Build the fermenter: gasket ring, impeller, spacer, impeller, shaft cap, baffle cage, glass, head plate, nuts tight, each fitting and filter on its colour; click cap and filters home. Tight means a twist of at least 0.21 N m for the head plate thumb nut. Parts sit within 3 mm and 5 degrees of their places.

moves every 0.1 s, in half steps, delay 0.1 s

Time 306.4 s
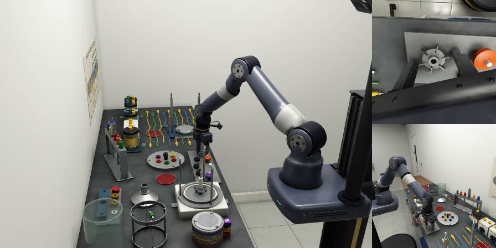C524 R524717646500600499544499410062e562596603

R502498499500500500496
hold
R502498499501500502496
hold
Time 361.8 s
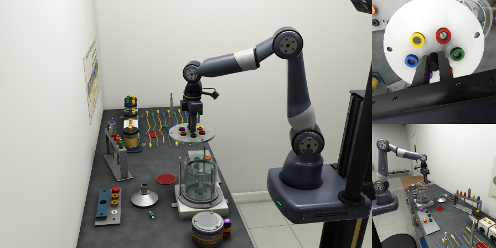C524 R509648565500600500525500403018e588560552

R535524424
R523550452
R509552478
R502540493
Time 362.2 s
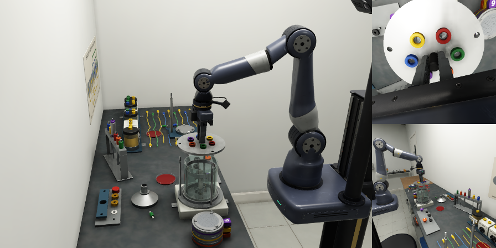C524 R516653549499600500526500403018e594558548

R500520500
hold
hold
hold
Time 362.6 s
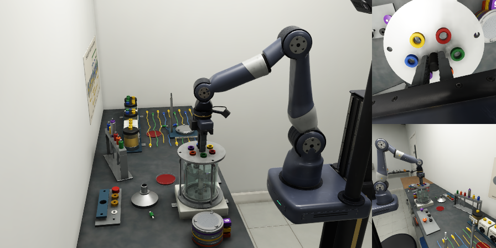C524 R517659548500600500526500403018e591559548

hold
hold
R501496502
R501496504
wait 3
R500504500
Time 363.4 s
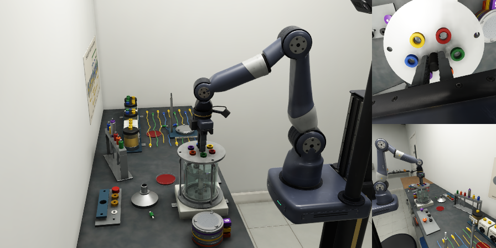C524 R516659548500600500526500403018e591559548

R502512499
R502514499
R502510499
hold
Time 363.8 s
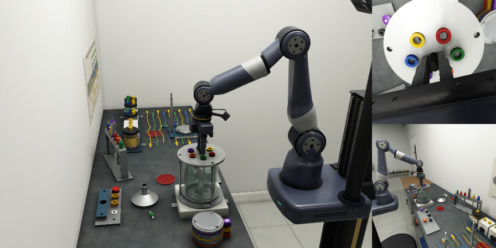C524 R516662548500600500526500403018e590559548

R503498501
hold
hold
R500506500
R500518500500498500500
